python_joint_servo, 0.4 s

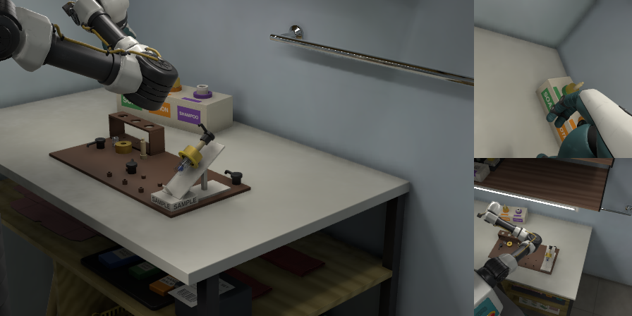R joints 17 63 113 47 -82 36, 484 -473 975, 0 0 -100, 96 -29 0, 45, tips 15 17 125, 24 77 125, 6 76 125, -10 40 66, -22 39 60. Torso joints 298. Base. Camera -1463 -163 1469, 89 -29 -35, -31 -95 0
arm.servo_j([0.292, 1.103, 1.971, 0.821, -1.436, 0.629])
arm.gripper.move(0.045)
arm.move_thumb(0.015, 0.017, 0.125)
arm.move_index(0.024, 0.077, 0.125)
arm.move_middle(0.006, 0.076, 0.125)
arm.move_ring(-0.010, 0.040, 0.066)
arm.move_little(-0.022, 0.039, 0.060)
torso.move(0.298)
base.move(0.000, 0.000, 0.000)

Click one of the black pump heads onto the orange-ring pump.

arm.servo_j([0.287, 1.110, 1.972, 0.826, -1.430, 0.633])
arm.gripper.move(0.044)
arm.move_thumb(0.014, 0.017, 0.125)
arm.move_index(0.024, 0.076, 0.125)
arm.move_middle(0.006, 0.077, 0.125)
arm.move_little(-0.021, 0.039, 0.060)
base.move(0.000, 0.000, -0.051)
